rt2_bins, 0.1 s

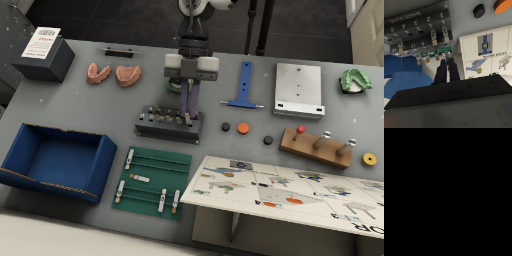R 738 -158 99, 76 -15 -63, 19 98 0, 8. Base. Camera 1018 -112 609, -42 -7 -90, 2 100 -9

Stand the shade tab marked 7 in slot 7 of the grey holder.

0 128 128 126 129 128 128 255 128 128 128
